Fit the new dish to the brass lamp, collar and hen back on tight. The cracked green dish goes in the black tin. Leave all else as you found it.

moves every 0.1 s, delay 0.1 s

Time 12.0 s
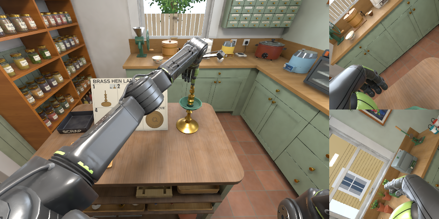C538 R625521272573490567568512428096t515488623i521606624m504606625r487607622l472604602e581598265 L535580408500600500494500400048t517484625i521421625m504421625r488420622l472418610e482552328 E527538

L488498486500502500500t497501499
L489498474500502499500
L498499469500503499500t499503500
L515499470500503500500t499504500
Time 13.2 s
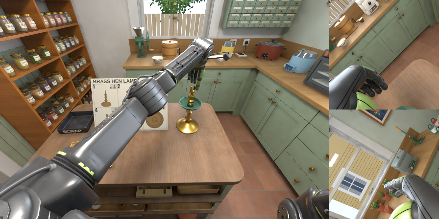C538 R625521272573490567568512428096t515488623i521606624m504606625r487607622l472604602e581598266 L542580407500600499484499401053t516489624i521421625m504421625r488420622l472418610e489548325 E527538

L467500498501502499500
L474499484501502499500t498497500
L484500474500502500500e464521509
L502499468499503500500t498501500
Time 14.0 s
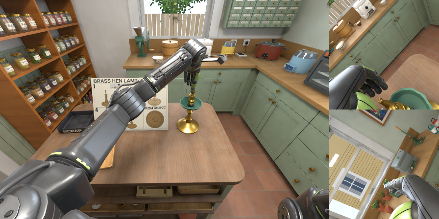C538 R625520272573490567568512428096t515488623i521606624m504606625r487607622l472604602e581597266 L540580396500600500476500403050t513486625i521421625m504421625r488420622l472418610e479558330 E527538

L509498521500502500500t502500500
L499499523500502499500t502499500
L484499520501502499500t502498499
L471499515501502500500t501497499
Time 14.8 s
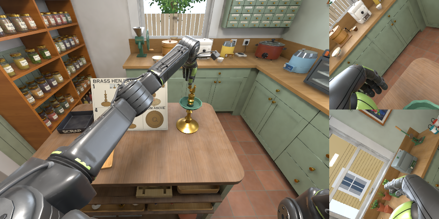C538 R625520272573490567568512428096t515488623i521606624m504606625r487607622l472604602e581597266 L533579405500600500470500405048t516484624i521421625m504421625r488420622l472418610e472558331 E527538

L508499467500503500500t498502500
L525498475499503500500
L535498491499503500500t500503500
L531498506500503500500
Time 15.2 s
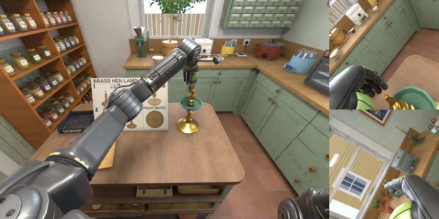C538 R625520272573490567568512428096t515488623i521606624m504606625r487607622l472604602e582597266 L539579395500600500466500406049t512485624i521421625m504421625r488420622l472418610e475560331 E527538

L519499518500502500500
L508499523500502500500t503499500
L491499523501502500500t502498501
L477499521501502499500
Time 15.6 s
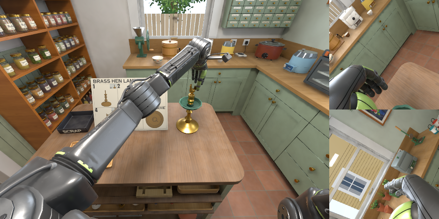C538 R625521272573490567568512428096t515488623i521606624m504606625r487607622l472604602e581597266 L545579403500600499462499407052t515488624i521421625m504421625r488420622l472418610e486550327 E527538

L473498510501502499500t500497500
L475499497501502500500
L476500489500502500500t498499500e463520512
L485499478500502500500
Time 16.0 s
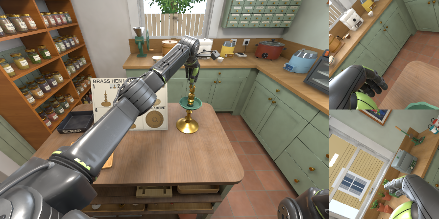C538 R625521272573490567568512428096t515488623i521606624m504606625r487607622l472604602e581597266 L535579406500600500460500408048t517484624i521421625m504421625r488420622l472418610e474556331 E527538

L497498467500503500500t498502500
L514498468500503500500
L529499479499503500500t499503500
L534499496499503500500t501503500
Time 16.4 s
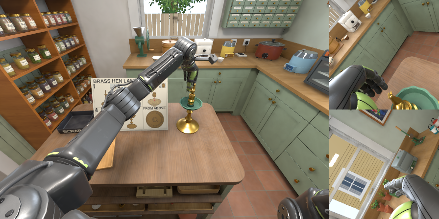C538 R625520272573490567568512428096t515488623i521606624m504606625r487607622l472604602e582597266 L537579395500600501456501410048t513484624i521421625m504421625r488420622l472418610e472561332 E527538

L528498514500503500500
L517498521
L502499520500502500500t501499500
L490499518
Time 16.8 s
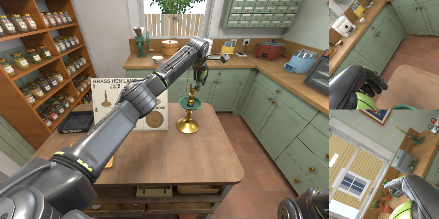C538 R625521272573490567568512428096t515488623i521606624m504606625r487607622l472604602e581597266 L547579401500600499453499412051t515487625i521421625m504421625r488420622l472418610e485551327 E527538

L485498516501501500500t500499500
L485498510501502499500t500499500
L483499502t500499500
L481500497501501500500
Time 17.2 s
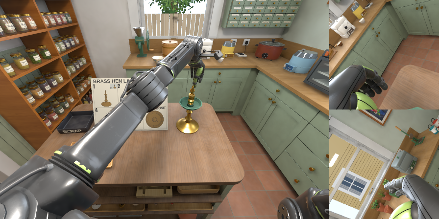C538 R625521272573490567568512428096t515488623i521606624m504606625r487607622l472604602e581597266 L541579408500600500450500413050t515486625i521421625m504421625r488420622l472418610e484549327 E527538

L486500496
L494499497
hold
hold
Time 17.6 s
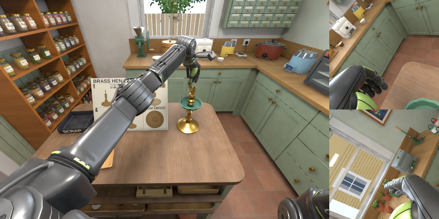C538 R625520272573490567568512428096t515488623i521606624m504606625r487607622l472604602e581597266 L537579407500600500450500414050t515486625i521421625m504421625r488420622l472418610e479553329 E527538

hold
hold
L498498497
hold
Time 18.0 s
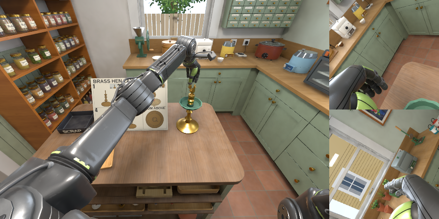C538 R625521272573490567568512428096t515488623i521606624m504606625r487607622l472604602e581597266 L537579407500600500450500414050t515486625i521421625m504421625r488420622l472418610e479553330 E527538

L498498497
hold
hold
L496501504
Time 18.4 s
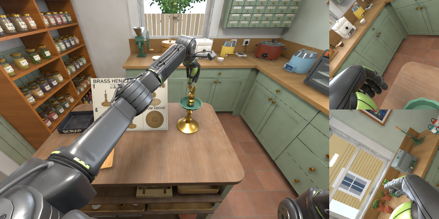C538 R625521272573490567568512428096t515488623i521606624m504606625r487607622l472604602e581597266 L537579407500600500450500414050t515486625i521421625m504421625r488420622l472418610e478553330 E527538

L491503509
L486504504
L482506494
L483507485
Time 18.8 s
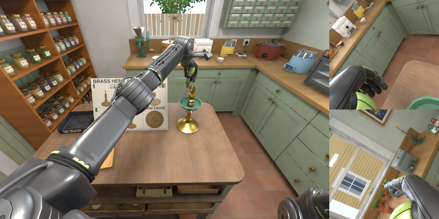C538 R625521272573490567568512428096t515488623i521606624m504606625r487607622l472604602e581597266 L534580409500600500450500414050t515486625i521421625m504421625r488420622l472418610e477553330 E527538

L491507478
L502509474e482517502
L510510472t500496500i500504500m500504500r500504500l500504500e489514500
L514510475t500495499i500502500m500501500
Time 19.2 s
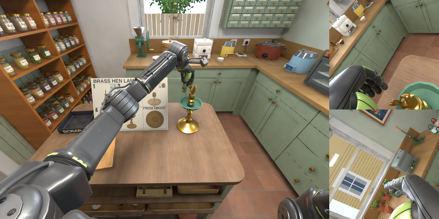C538 R625520272573490567568512428096t515488623i521606624m504606625r487607622l472604602e581597266 L531585400500600501450501414050t515486625i521421625m504421625r488420622l472418610e464565332 E527538

L513509480t500497500i500503500m500503500
L508504488t500494499i500503500
L502500495t500500501i500501500
Lt500494499i500503500m500501500
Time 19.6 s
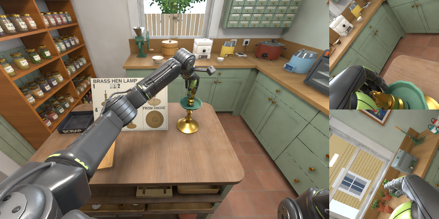C538 R625521272573490567568512428096t515488623i521606624m504606625r487607622l472604602e581597266 L535588393500600500450500414042t515481624i521425625m504424625r488424622l472422609e464568332 E527538

Lt500497500i500504500m500504500r500505500l500504500
Lt500496500i500504500
Lt500498500i500504500m500504500r500505500l500504500
Lt500497500i500504500m500504500r500505500l500504500
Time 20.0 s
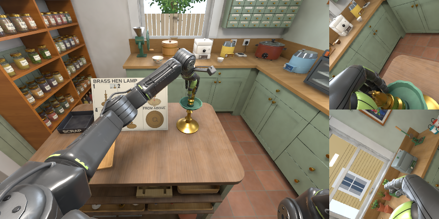C538 R625521272573490567568512428096t515488623i521606624m504606625r487607622l472604602e581597266 L535588393500600500450500414033t515476624i521429625m504428625r488428622l472425609e464568332 E527538

Lt500497500i500504500m500504500r500505500l500504500
Lt500502500i500504500m500504500r500505500l500505500
Li500499500m500504500r500505500l500505500
Li500499500m500504501r500505500l500505500
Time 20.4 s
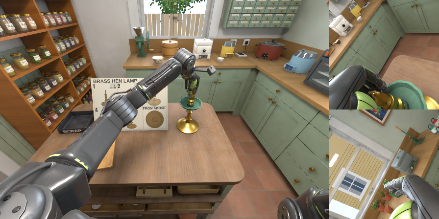C538 R625521272573490567568512428096t515488623i521606624m504606625r487607622l472604602e581597266 L535588393500600500450500414029t515477624i521433626m504433625r488434622l472430610e464568332 E527538

Lm500504500r500505500l500506500
Lm500505500r500505500l500506500
Lt500495499i500503499m500501499r500501500l500502500
Lt501487498i500507499m500502499r500499500
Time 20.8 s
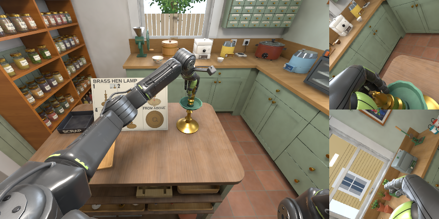C538 R625521272573490567568512428096t515488623i521606624m504606625r487607622l472604602e581597266 L535588393500600500450500414029t515478624i521432625m504436626r488440622l472438610e464568332 E527538

Lt501483496i500509498m500503498
Lt501488497i500506498
Lt501487497i499509498m500506498r500502500l500502500
hold
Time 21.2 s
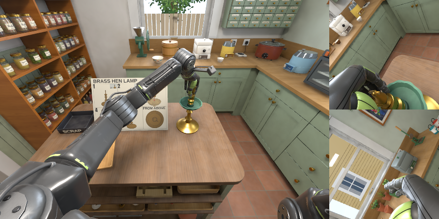C538 R625521272573490567568512428096t515488623i521606624m504606625r487607622l472604602e581597266 L535588393500600500449500414025t515474624i521433625m504435625r488439622l472437610e464568332 E527538

hold
L500497499
L500495499
L500491498
